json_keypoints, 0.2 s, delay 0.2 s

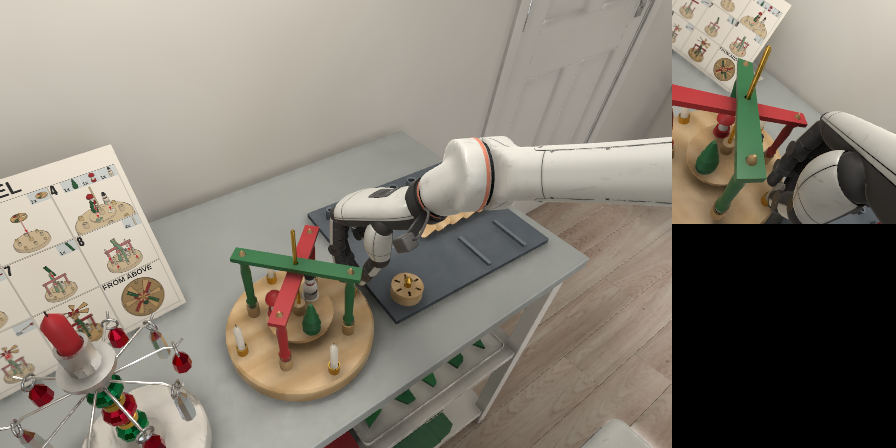R 565 131 94, 0 12 -99, 97 24 3, 2, tips 21 52 176, 34 76 179, 9 75 178, -15 60 82, -32 58 74. Base. Camera 188 417 644, 61 -40 -68, -55 -84 1
{"arm": {"points": [564.0, 117.1, 212.7, 554.1, 128.4, 93.2, 575.1, 133.7, 93.9], "thumb": [21.3, 52.3, 176.5], "index": [34.5, 75.8, 178.8], "middle": [8.6, 74.7, 177.7], "ring": [-14.6, 59.9, 81.9], "little": [-31.8, 58.2, 74.4]}, "base": [0.0, 0.0, 0.000]}

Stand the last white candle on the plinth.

{"arm": {"points": [564.1, 117.2, 212.2, 546.4, 126.6, 92.4, 582.7, 135.7, 93.6], "thumb": [21.2, 45.7, 176.4], "index": [35.5, 89.1, 179.8], "middle": [8.5, 85.2, 177.4], "ring": [-14.6, 59.4, 85.1], "little": [-30.8, 57.1, 78.1]}}
